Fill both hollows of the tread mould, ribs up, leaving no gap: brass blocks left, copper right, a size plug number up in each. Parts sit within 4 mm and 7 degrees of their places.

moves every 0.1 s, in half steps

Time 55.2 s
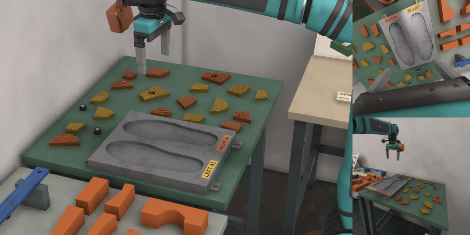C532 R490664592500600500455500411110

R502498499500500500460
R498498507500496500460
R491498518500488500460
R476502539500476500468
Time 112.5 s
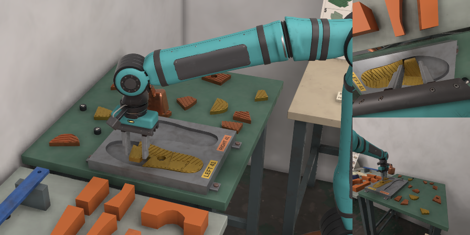C532 R478718566500600500405500532039

R503500501
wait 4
R503496503
hold
hold
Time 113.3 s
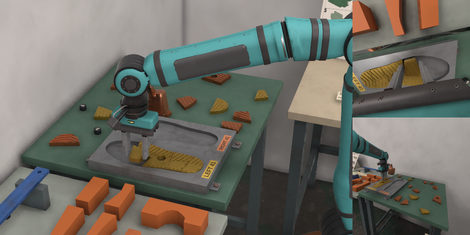C532 R478718567500600500405500532039

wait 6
R501496502
hold
R501498502
R501500502
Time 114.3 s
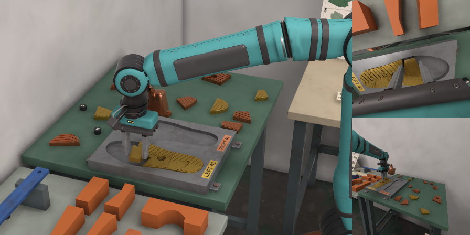C532 R478718567500600500405500532039

R501506502
R503508501
R503510501
R506508498
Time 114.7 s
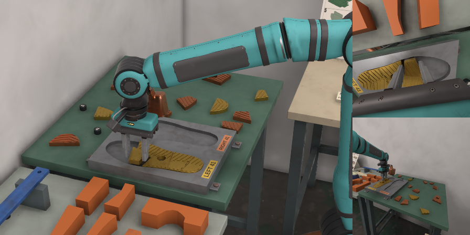C532 R478720567500600500405500532039

R508504498
R511502495
R513498496
R511498496
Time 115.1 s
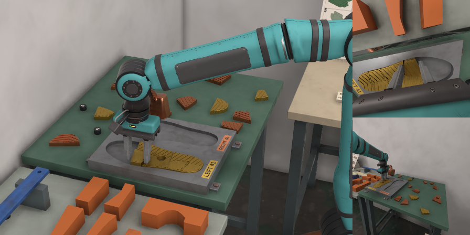C532 R479721566500600500405500532039

hold
hold
hold
R502498499500502500510
R502498499500502500507
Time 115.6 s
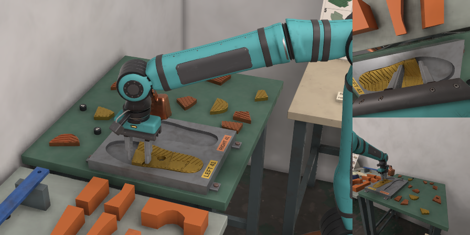C532 R480721566500600500405500532040

hold
hold
R503496501
R503490501
R503482501
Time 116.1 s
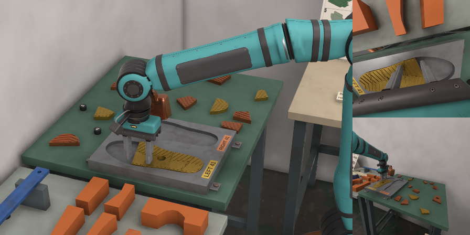C532 R480721566500600500406500533046

R499474509
R493468523
R478468549500498500500
R465472576500498500519
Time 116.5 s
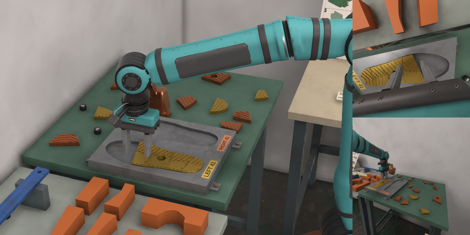C532 R479717568500600500406500533046

R449476606
R441482627
R435486642500498500500
R433492647
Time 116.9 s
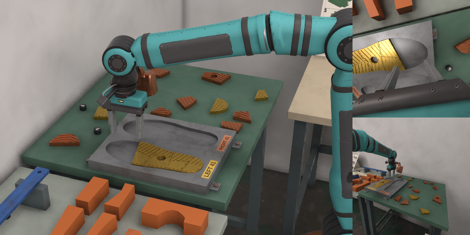C532 R469714588500600500405500532065

R433496649
R433500647
R433506647503498501500
R432510645
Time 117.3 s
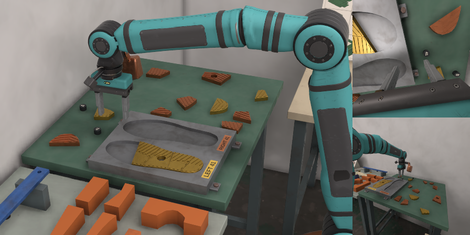C532 R458714612500600499405501531065

R440516632
R450520610
R466528573
R481534541
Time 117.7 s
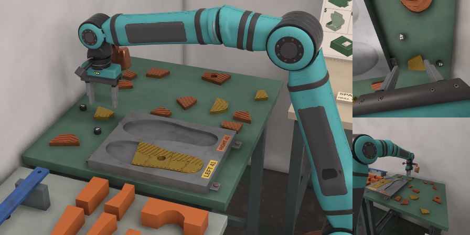C532 R449717631500600500405500530065

R493534517
R499526504
hold
R502506499
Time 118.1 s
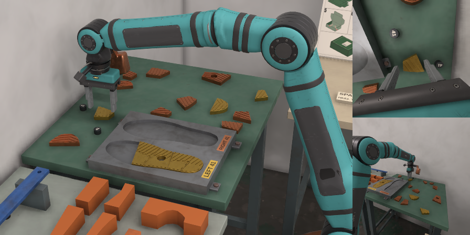C532 R447722633500600500405500530065

R502500499
hold
hold
R502510499
R502520499
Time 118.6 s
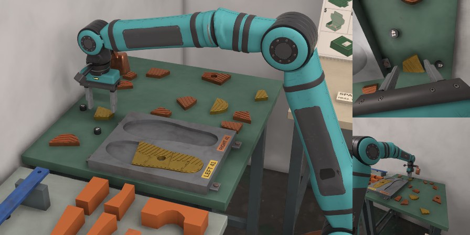C532 R447723633500600500405500530065

R502526499
R502522499
R502514499
R502506499500500500460
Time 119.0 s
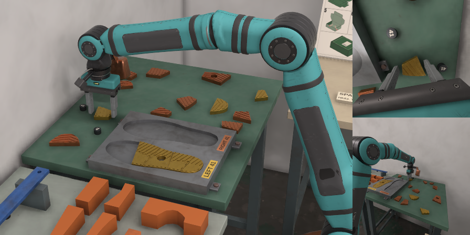C532 R448727633500600500405500530065

R502500499500500500460
R502498499500500500460
R502498499500500500490
R502496499500500500490
R503484497500494500490
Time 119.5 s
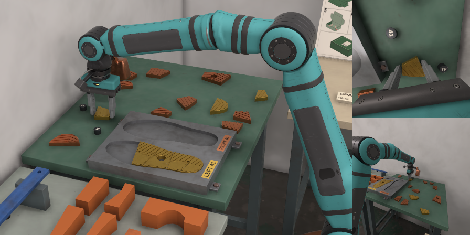C532 R448727633500600500405500530053

R505470490500486500500
R510456478500466500500
R516450464500446500500
R521448447500422500500
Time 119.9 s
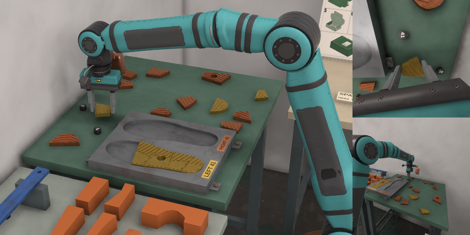C532 R449721629500600500401500510053

R526452435500404500500
R530460428500392500500
R532468427498388501500
R531474425498388501500
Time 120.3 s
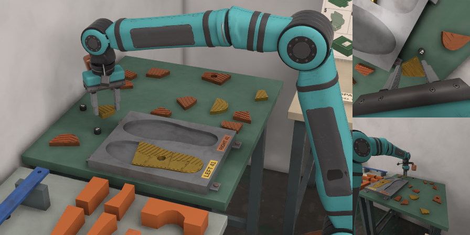C532 R453716618500600500412500452053

R530476428498388501500
R530478428501388502500
R532482427501386502500
R531482425500386500500
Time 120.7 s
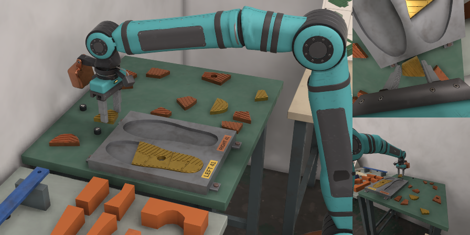C532 R458713606500600501459500409053

R531486425500386500500
R529486426498386501500
R532490427498386501500
R532490427498388501500
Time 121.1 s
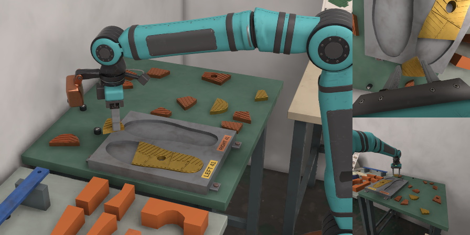C532 R463711594500600500523500403053

R532492427500388500500
R530496428500388500500
R530498428500388500500
R528504435497398499500
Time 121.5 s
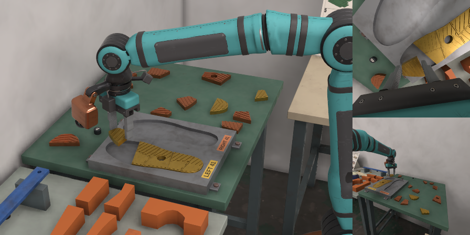C532 R468712582500600501577501436053

R523508445497414499500
R516520464497442499500
R510530478500466500500
R506530492
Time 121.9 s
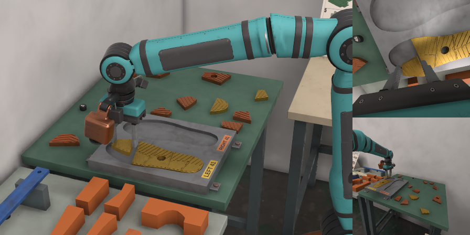C532 R470715576500600500593500464053

R503522497
hold
R502502499
hold
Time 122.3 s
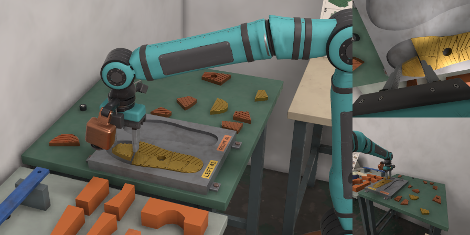C532 R470718575500600500594500466053

hold
R503496501
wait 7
R503500501
R504504501
R504508501
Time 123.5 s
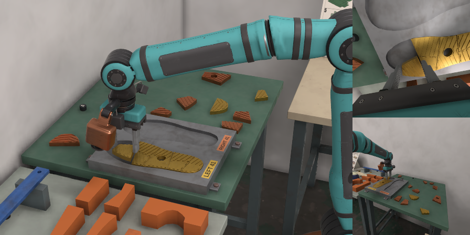C532 R470719575500600500594500466053

R503510501
R502510499
R503508497
R505502494
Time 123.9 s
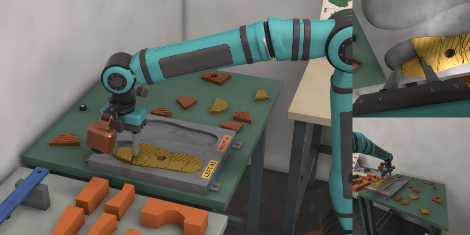C532 R470721575500600500594500466053

R505498496
R504496499498498501500
hold
hold
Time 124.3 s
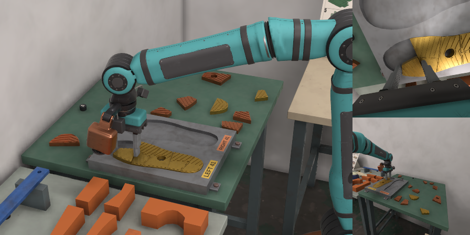C532 R470721575500600500594500466053

R502496499500500500500
R502498499500500500510
R502498499500500500507
hold
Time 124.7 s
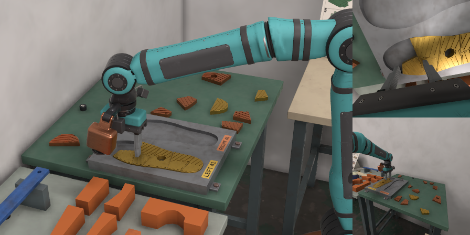C532 R470721575500600500594500466060

hold
R503496501
R503490501
R505482503
R511474509
